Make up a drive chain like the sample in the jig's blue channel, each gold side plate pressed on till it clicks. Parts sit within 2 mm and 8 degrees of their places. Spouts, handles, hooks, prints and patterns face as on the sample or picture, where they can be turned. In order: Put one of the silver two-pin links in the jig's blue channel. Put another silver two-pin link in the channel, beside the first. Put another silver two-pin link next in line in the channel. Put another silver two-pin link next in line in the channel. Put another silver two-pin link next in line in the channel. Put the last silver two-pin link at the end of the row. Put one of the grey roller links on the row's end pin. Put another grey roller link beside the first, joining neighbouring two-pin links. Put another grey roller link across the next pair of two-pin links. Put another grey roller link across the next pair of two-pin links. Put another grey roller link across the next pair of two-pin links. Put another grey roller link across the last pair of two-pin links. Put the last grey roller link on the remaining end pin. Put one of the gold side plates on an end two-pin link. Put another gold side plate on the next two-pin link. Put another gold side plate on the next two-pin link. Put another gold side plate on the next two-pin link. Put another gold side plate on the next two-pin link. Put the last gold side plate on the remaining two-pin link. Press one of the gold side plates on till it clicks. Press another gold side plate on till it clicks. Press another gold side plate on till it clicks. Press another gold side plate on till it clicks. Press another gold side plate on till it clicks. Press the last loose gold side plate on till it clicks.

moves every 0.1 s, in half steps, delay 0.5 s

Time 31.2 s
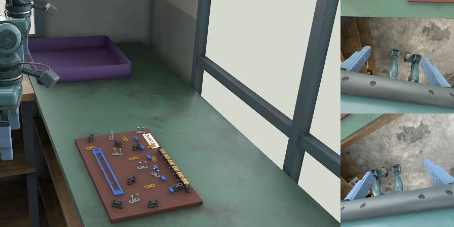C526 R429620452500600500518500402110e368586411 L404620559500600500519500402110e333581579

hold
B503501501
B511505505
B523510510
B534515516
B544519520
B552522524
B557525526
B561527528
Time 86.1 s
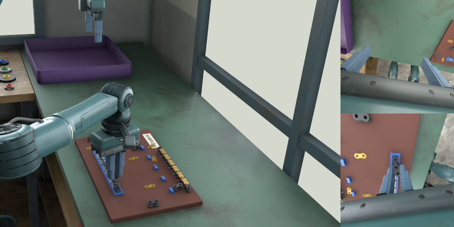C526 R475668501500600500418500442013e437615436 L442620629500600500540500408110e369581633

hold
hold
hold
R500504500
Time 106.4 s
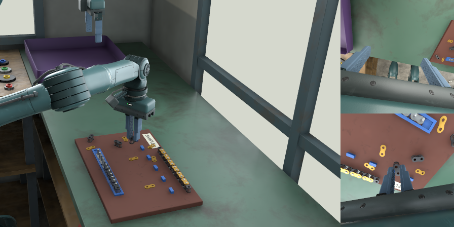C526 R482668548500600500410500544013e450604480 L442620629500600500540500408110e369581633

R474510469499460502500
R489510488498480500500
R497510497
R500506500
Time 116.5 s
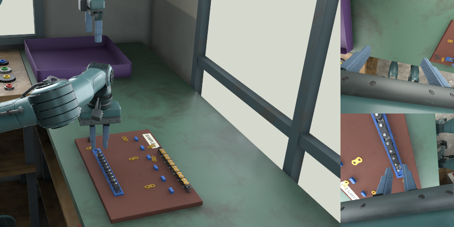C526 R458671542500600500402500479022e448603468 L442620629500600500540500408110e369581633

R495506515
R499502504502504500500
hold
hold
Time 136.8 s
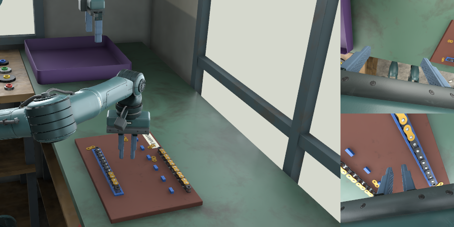C526 R483670530500600500400500504019e450609466 L442620629500600500540500408110e369581633

R517510531501522498500
hold
R503502503
hold
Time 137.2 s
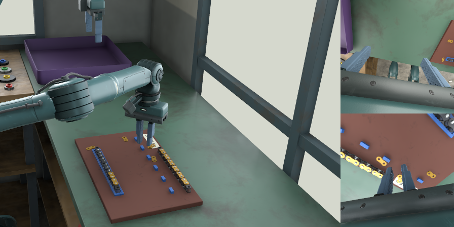C526 R492670549499600500407499537019e453610485 L442620629500600500540500408110e369581633

hold
R498512500
R497522503
R496530501
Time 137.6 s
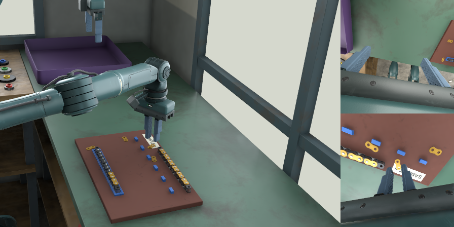C526 R496672557500600500415500553019e453613495 L442620629500600500540500408110e369581633

R498530500
R500524500
R500512500
R500504500
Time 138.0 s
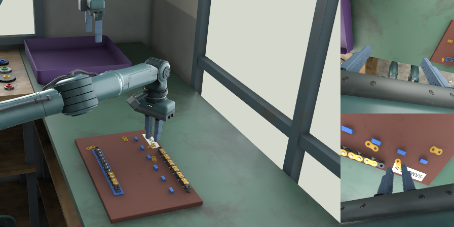C526 R497673557500600500415500553019e453613495 L442620629500600500540500408110e369581633

hold
R502502500500502500481
hold
R500502500500500500500
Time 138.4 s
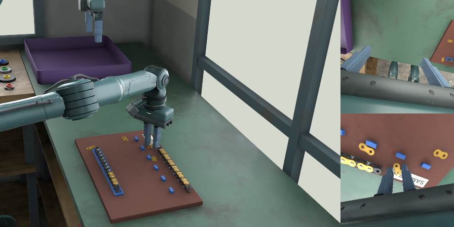C526 R496679557500600500415500553019e454616495 L442620629500600500540500408110e369581633

R500502500
hold
hold
R500492500
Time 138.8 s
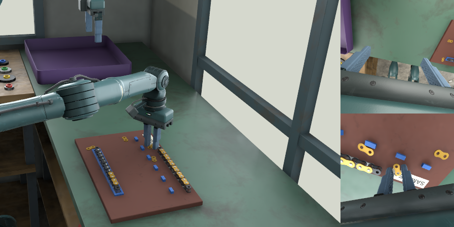C526 R496679557500600500416500554014e454616495 L442620629500600500540500408110e369581633

R500480500
R500468500
R498466499500498500500
R491470486500488500500e494474481
R478478468500476500500
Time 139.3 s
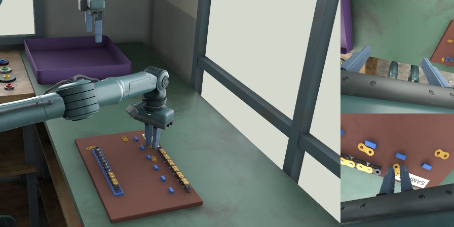C526 R496679557500600500415500553013e454616495 L442620629500600500540500408110e369581633

R456484436500456502500
R438490412500440502500
R429494397500432502500
R426498394500430502500
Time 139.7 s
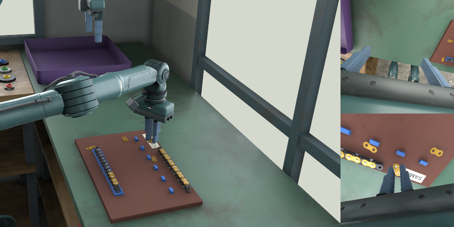C526 R496673557500600500415500552013e453614495 L442620629500600500540500408110e369581633

R428502394499430502500
R431504397499434502500
R447508422499446502500e466512415
R464514451498462500500
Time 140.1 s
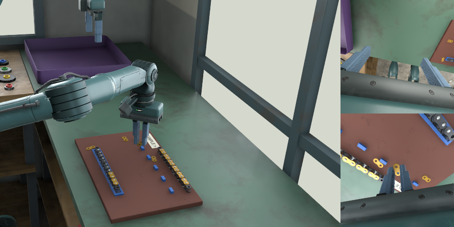C526 R486670543501600501402500521013e452608479 L442620629500600500540500408110e369581633

R483514479498480500500
R494512493
R501506498
hold
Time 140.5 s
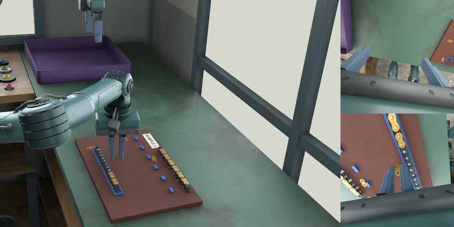C526 R472670521500600500404500473013e446610453 L442620629500600500540500408110e369581633

hold
hold
R500504500
R498508500500502500500
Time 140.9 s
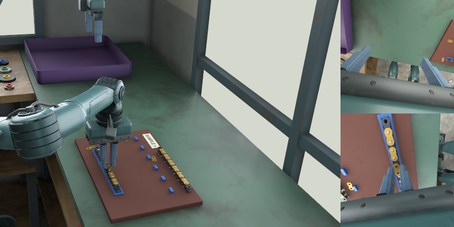C526 R469673517500600500408500461013e443612446 L442620629500600500540500408110e369581633

R498510500
R500510500
hold
hold
R500502500500500500510
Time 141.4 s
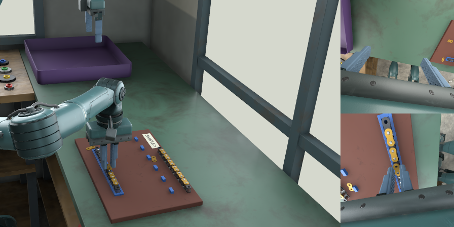C526 R469674517500600500408500462013e443612446 L442620629500600500540500408110e369581633

R500502500500500500506
hold
R500494500
R500484500
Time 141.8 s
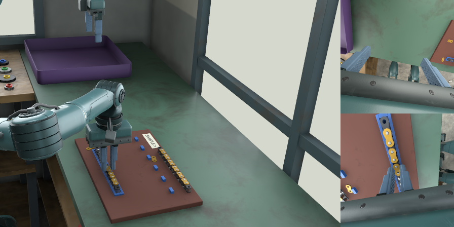C526 R469675517500600500407500462013e443613446 L442620629500600500540500408110e369581633

R503478514
R505480530
R511486565500498500500
R517490599
